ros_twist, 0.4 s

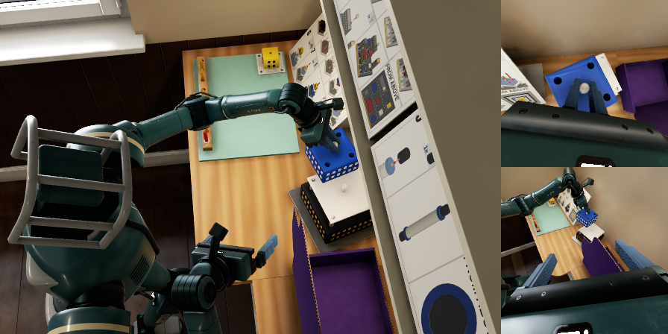R 364 -61 515, 46 69 -56, 89 -32 33, 110. L 620 294 276, 56 -18 -81, -30 -95 0, 17. Base. Camera 357 -547 1623, 2 51 -86, 100 -7 -1

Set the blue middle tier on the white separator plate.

right_twist: {linear: {x: 0.000, y: 0.000, z: 0.000}, angular: {x: 0.00, y: 0.00, z: 0.00}}
right_gripper: {position: 0.110}
left_twist: {linear: {x: 0.004, y: -0.010, z: 0.004}, angular: {x: -0.01, y: -0.01, z: -0.03}}
left_gripper: {position: 0.010}
cmd_vel: {linear: {x: 0.000, y: 0.000}, angular: {z: 0.000}}
